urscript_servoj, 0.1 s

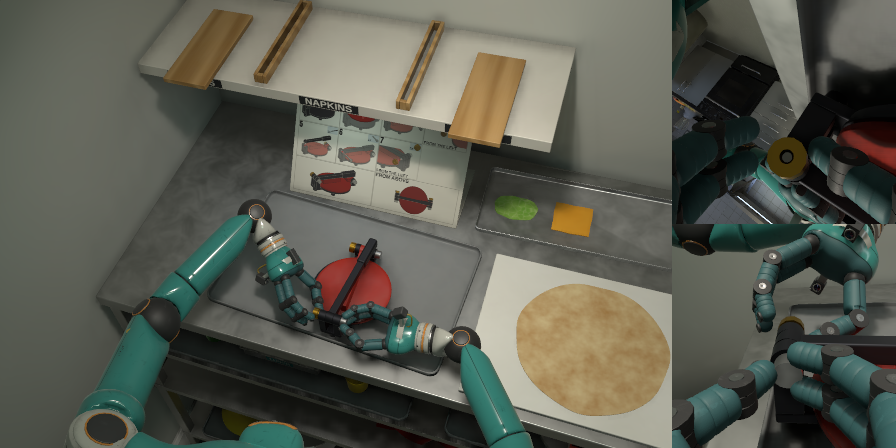R joints 49 40 -39 84 135 -55 7, 486 1 72, -4 99 -10, 100 4 0, 6, tips 0 -13 145, 12 10 145, -12 11 146. L joints 70 33 -33 52 114 -106 -146, 489 82 71, -51 -70 -50, 83 -24 -51, 29, tips 0 23 145, 12 -23 146, -12 -23 146. Torso joints 473. Base. Camera -219 -333 1374, 56 27 -78, 34 -94 -7
servoj([0.8593, 0.6941, -0.6764, 1.4595, 2.3558, -0.9567, 0.1230]) # right
rq_move(242) # right
set_thumb([0.000, -0.013, 0.145]) # right
set_index([0.012, 0.010, 0.145]) # right
set_middle([-0.012, 0.011, 0.146]) # right
servoj([1.2164, 0.5686, -0.5820, 0.9146, 1.9837, -1.8543, -2.5492]) # left
rq_move(196) # left
set_thumb([0.000, 0.023, 0.145]) # left
set_index([0.012, -0.023, 0.146]) # left
set_middle([-0.012, -0.023, 0.146]) # left
set_torso([0.473])
set_base([0.000, 0.000, 0.0000])

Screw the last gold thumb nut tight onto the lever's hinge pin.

servoj([0.8695, 0.6904, -0.6826, 1.4525, 2.3522, -0.9620, 0.1254]) # right
rq_move(255) # right
set_thumb([0.000, 0.010, 0.132]) # right
set_index([0.012, 0.006, 0.146]) # right
set_middle([-0.012, -0.004, 0.139]) # right
servoj([1.2208, 0.5672, -0.5823, 0.9025, 1.9823, -1.8580, -2.5563]) # left
rq_move(225) # left
set_thumb([0.000, 0.012, 0.145]) # left
set_index([0.012, -0.012, 0.146]) # left
set_middle([-0.012, -0.012, 0.146]) # left
